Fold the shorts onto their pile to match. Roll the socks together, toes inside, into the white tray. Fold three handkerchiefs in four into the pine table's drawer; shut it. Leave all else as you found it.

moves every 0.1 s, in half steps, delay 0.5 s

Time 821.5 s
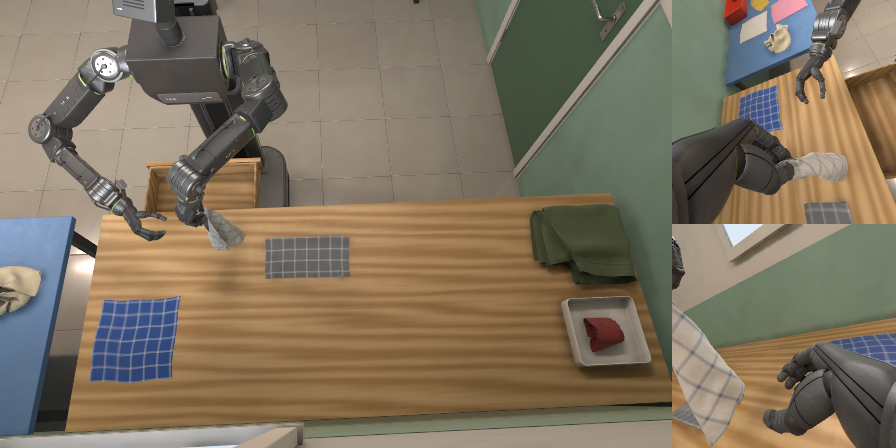C568 R366812376588547505507497400034t512516604i518563605m503562605r489563602l477565592e273791451 L411767369534591523580459543000t513461602i518454605m503454604r489457603l477456592e457723429

L500504512499540491500e480490503
L500504512499538491500e482492502
L500504512498538492500e485492502
L500502512498538492500e485492502
L500502512499540491500e486492504
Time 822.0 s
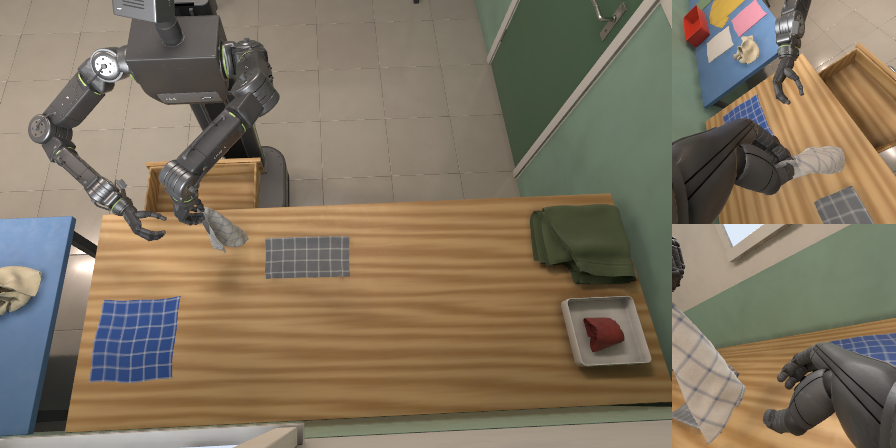C568 R366812376588547505507497400034t512516604i518563605m503562605r489563602l477565592e273791451 L411768370545588511586453520000t513460602i518454605m503454604r489457603l477456592e452719430

L502502511498540489500e487492501
L501502509498540489500e489494502
L501502509496540490500e489494502
L501502509498540492500e490494504
L502502508498540492500e495496503
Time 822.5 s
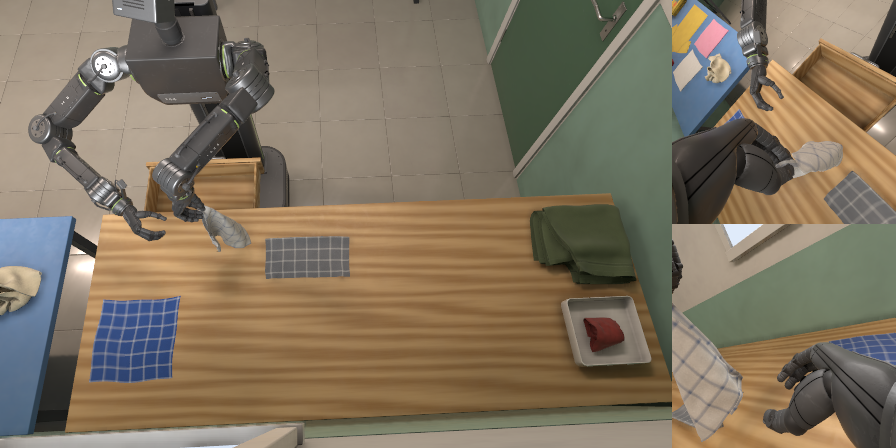C568 R366812376588547505507497400034t512516604i518563605m503562605r489563602l477565592e273791451 L411769371552585496585448495000t513460602i518454605m503454604r489457603l477456592e449716431

L502500508499540494500e498498501
L504498507499540494500e503500501
L503498505498542497500e508500502
L503498505496542498500
L503500505496544498500
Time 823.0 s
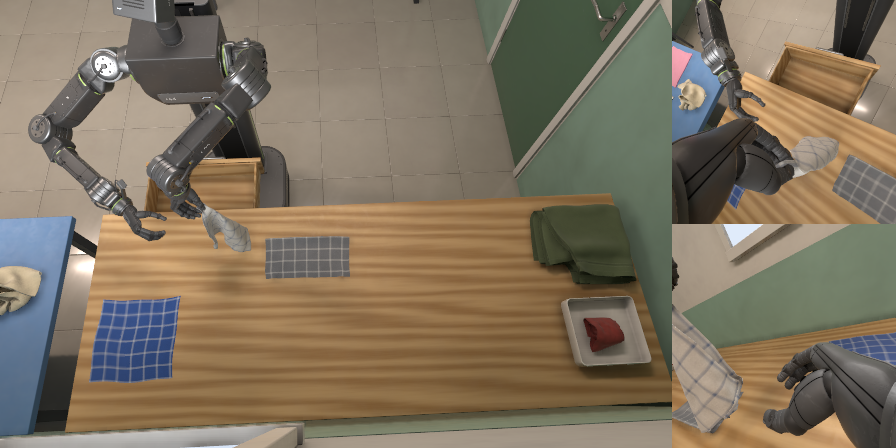C568 R366812376588547505507497400034t512516604i518563605m503562605r489563602l477565592e273791451 L411769372554581479576442472000t513460602i518454605m503454604r489457603l477456592e447714432

L506500506496546498500e510496505
L506500506498546497500e509494506
L506498506498546497500e511496507
L503498505496544498500e514500503
L505498504497542499500
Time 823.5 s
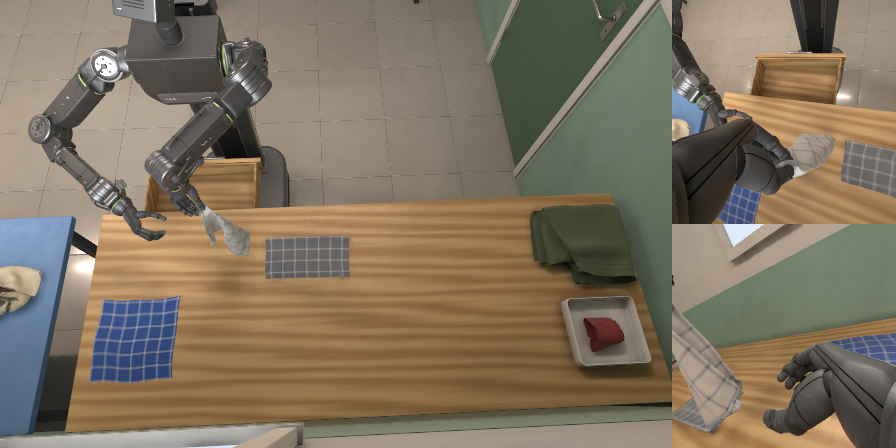C568 R366812376588547505507497400034t512516604i518563605m503562605r489563602l477565592e273791451 L410769372548579462563439452000t513460601i518454605m503454604r489457603l477456592e449713433

L505498504497540499500
L506500506499536498500
L505500504499532498500
L505500504499526498500e505498504
L504500502499522498500
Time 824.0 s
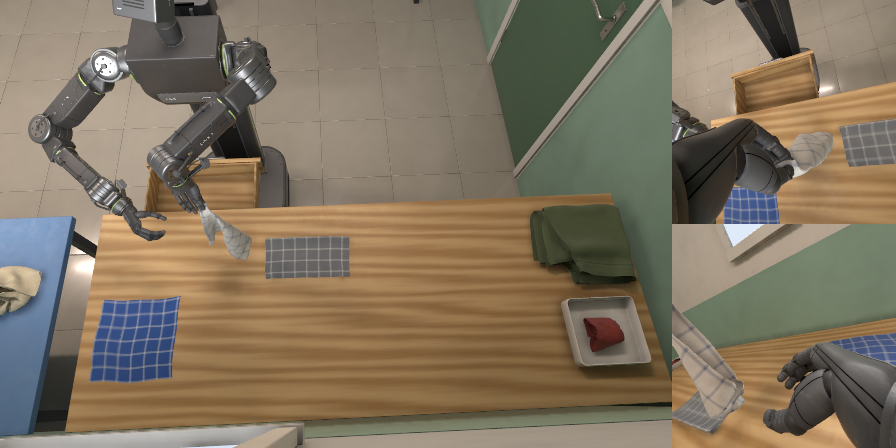C568 R366812376588547505507497400034t512516604i518563605m503562605r489563602l477565592e273791451 L411770373534577446542436435000t513460601i518454605m503454604r489457603l477456592e452712434

hold
hold
L502498503498502501500
hold
hold
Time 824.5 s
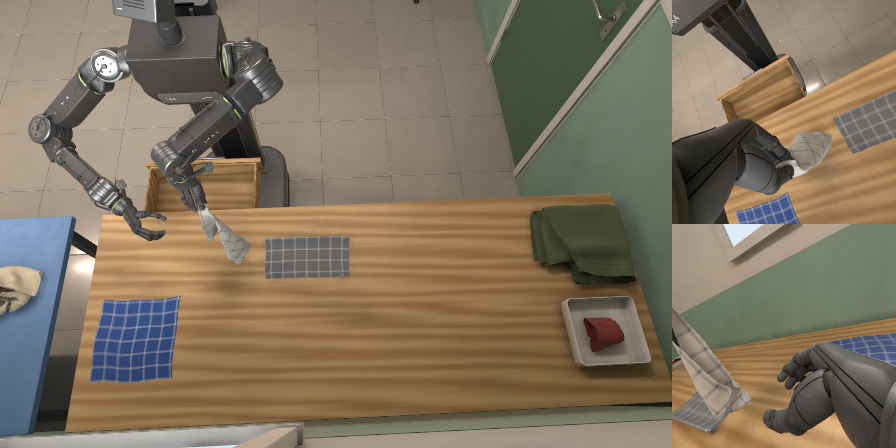C568 R366812376588547505507497400034t512516604i518563605m503562605r489563602l477565592e273791451 L411770373520576438523435428000t513460601i518454605m503454604r489457603l477456592e455712435

hold
hold
hold
hold
hold
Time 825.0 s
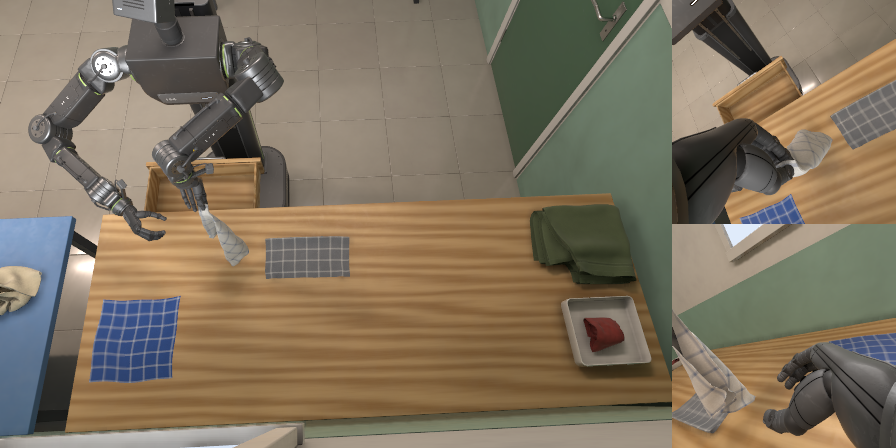C568 R366812376588547505507497400034t512516604i518563605m503562605r489563602l477565592e273791451 L411770373516576436519434427000t513460601i518454605m503454604r489457603l477456592e456712436

hold
hold
hold
hold
hold
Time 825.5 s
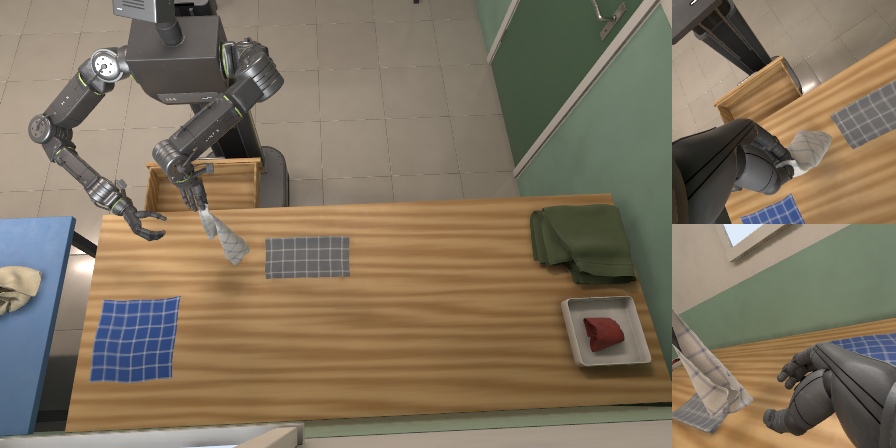C568 R366812376588547505507497400034t512516604i518563605m503562605r489563602l477565592e273791451 L411769373516575436519434427000t513460601i518454605m503454604r489457603l477456592e456712436

hold
hold
hold
hold
hold
